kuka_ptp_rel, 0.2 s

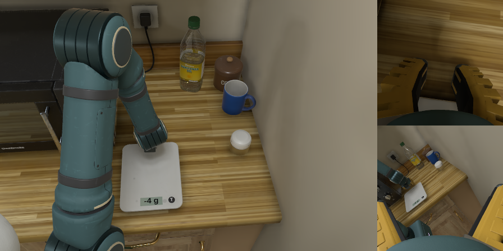R joints 13 -9 1 144 71 64 67, 353 -99 315, 29 94 -20, 86 -34 -38, 87. L joints 61 13 -7 140 41 -36 156, 165 591 42, -7 64 -77, 100 1 -8, 31. Torso joints 144. Camera 212 -19 822, 8 62 -78, 100 -9 3

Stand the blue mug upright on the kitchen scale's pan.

R: PTP_REL {A1 -0.01, A2 0.08, A3 0.02, A4 -0.04, A5 0.02, A6 -0.03, A7 0.00}
L: PTP_REL {A1 -1.57, A2 -1.77, A3 -0.65, A4 -4.89, A5 1.54, A6 6.66, A7 -8.59}
L: GRIP(35.6)
